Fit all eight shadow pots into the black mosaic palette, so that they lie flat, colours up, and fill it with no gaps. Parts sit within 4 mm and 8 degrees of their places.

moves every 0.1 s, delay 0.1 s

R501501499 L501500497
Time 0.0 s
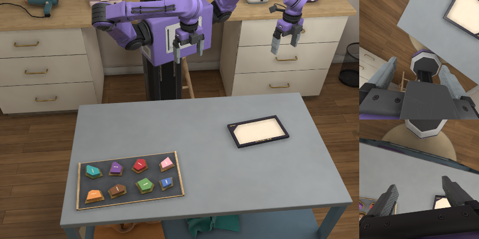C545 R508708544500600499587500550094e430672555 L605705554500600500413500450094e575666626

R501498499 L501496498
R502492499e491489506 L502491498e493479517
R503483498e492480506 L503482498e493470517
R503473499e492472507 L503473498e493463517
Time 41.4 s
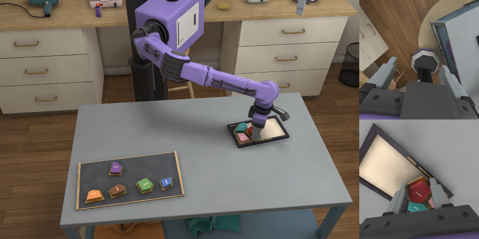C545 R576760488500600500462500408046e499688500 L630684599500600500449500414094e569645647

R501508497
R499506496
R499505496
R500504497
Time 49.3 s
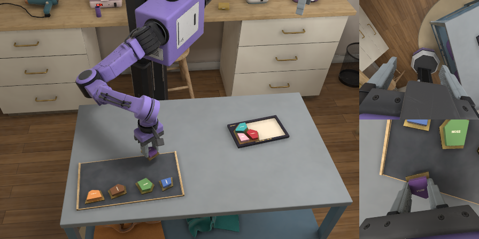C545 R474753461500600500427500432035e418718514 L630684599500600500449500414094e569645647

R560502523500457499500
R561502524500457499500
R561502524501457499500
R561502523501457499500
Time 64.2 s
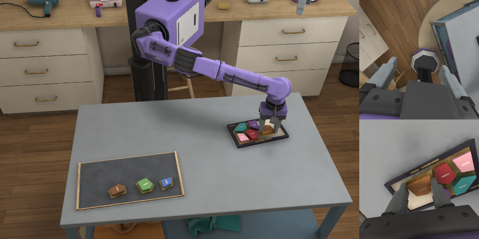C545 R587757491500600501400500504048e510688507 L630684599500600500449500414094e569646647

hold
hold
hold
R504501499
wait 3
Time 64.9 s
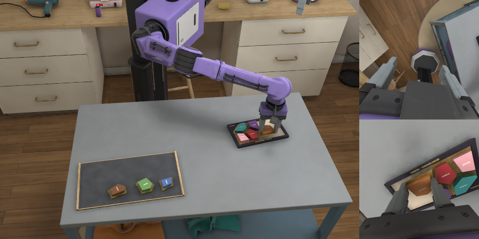C545 R587757491500600501400500504048e511688507 L630684599500600500449500414094e569646647

hold
R503505497
R504509497
R504512497
R504513497
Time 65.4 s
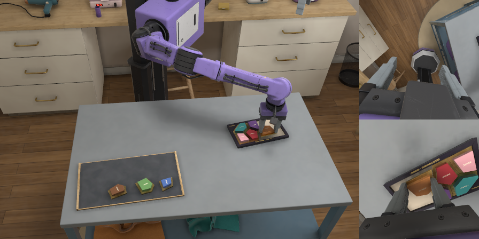C545 R587758491500600501400500504048e511688507 L630684599500600500449500414094e569646647

R503513497
R503511497
R501509497
R499506496
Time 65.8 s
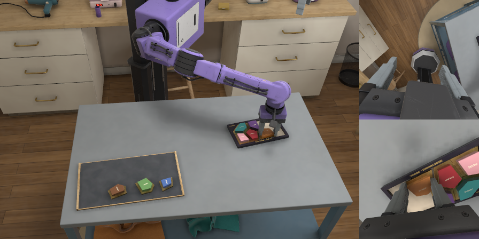C545 R587762491500600501400500504048e511690507 L630684599500600500449500414094e569646647

R499505496
R500504496
R502504497
hold
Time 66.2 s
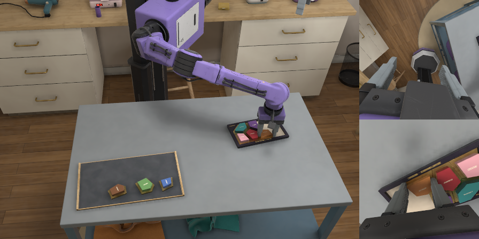C545 R586763490501600501400501504048e510691506 L630684599500600500449500414094e569646647

hold
R503503498500501501510
R503503498500501501503
R503495498
R502480498
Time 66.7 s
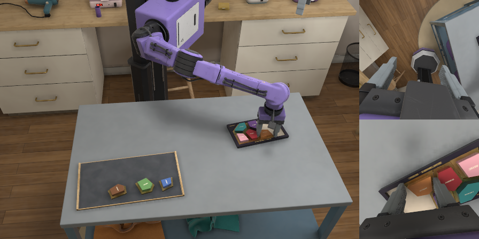C545 R586763490500600500400500505051e511691506 L630684599500600500449500414094e569646647

R497471494
R487474489
R471484482500501500500
R455492474501502500500
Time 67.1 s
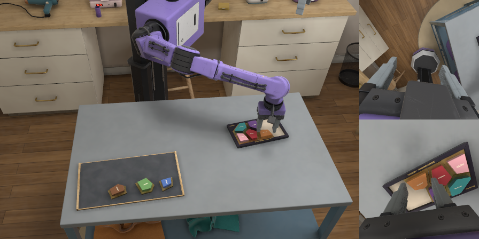C545 R583755489500600500400500505051e508687506 L630684600500600500449500414094e569646647

R444496468501503500506
R438499466501504501500
R437500466500504501510
R437501466500504501500
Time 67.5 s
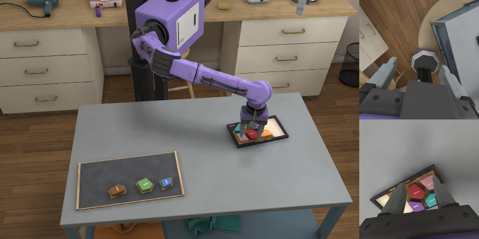C545 R564753479500600501400500509061e491683498 L630684599500600500449500414094e569646647

R438502466500503501504
R437502465500503501500
R437502464500503501500
R437502464500504501500
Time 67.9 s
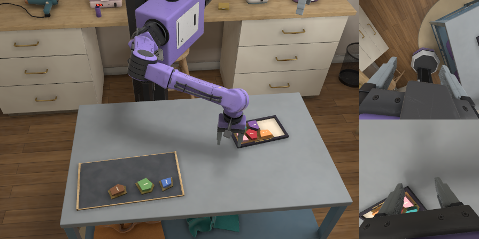C545 R543752468501600500401501512065e471683494 L630684599500600500449500414094e569646647

R437502464500504501500
R437502464500504502500
R438503464
R439504464501503502500
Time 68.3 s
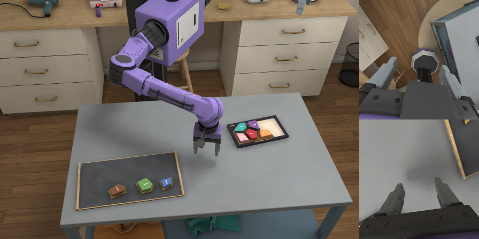C545 R521752457501600500401501517065e453688495 L630684599500600500449500414094e569646647

R440504465501503501500
R440504464501503501500e457555513
R441504464500503501500e465554514
R440504463500503502500
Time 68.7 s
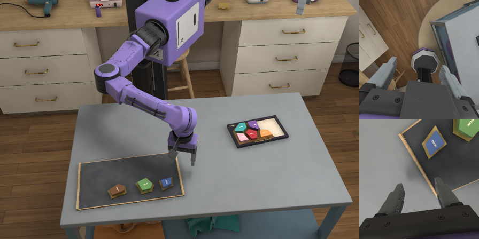C545 R499752447501600500402501520065e439700497 L630684599500600500449500414094e569646647

R439506463500504502500
R439508463500504502500
R446513467
R457517473500502501500
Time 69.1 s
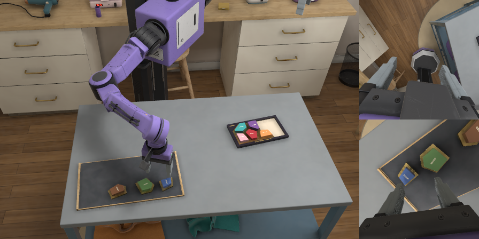C545 R478753436501600500403501524065e433710500 L630684599500600500449500414094e569646647

R472517481
R487512489500501501500
hold
hold
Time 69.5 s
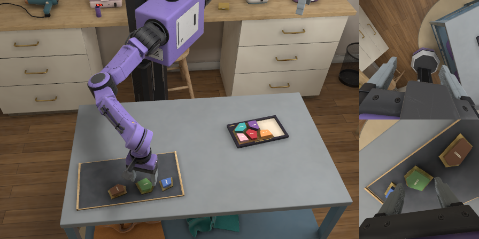C545 R468757431500600500403500526065e432713502 L630684599500600500449500414094e569646647

hold
hold
R504508495
R505513494501499500500
R505517494
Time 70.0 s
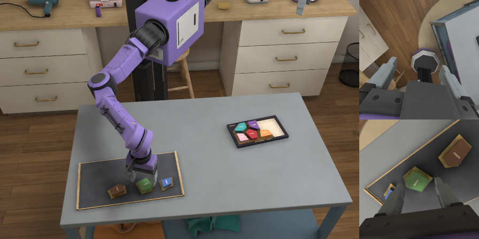C545 R467758431500600500403500526065e432713502 L630684599500600500449500414094e569646647

R506518495500499500496
R506515496500499500500
R505512496
hold
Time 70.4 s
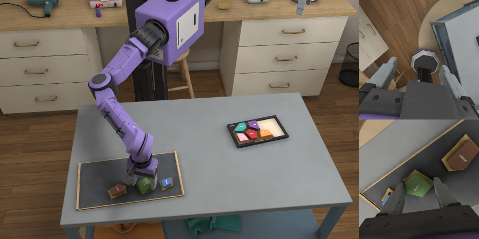C545 R468762430499600500403499525061e432713502 L630684599500600500449500414094e569646647

hold
hold
R505504496500499500486
hold
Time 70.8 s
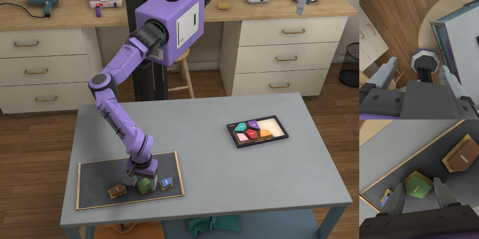C545 R468763430500600500403500525061e432714502 L630684599500600500449500414094e569646647

hold
hold
R505503497501500500500
R505503497501500500492
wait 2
R504492496
R506481497500499500500
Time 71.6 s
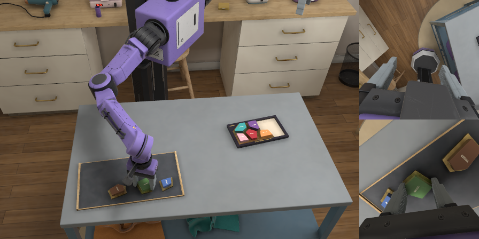C545 R468763430500600500403500525052e432713502 L630684599500600500449500414094e569646647

R514476501500493500500
R526480508500486500500
R541488516500476501500
R554494522501469500500
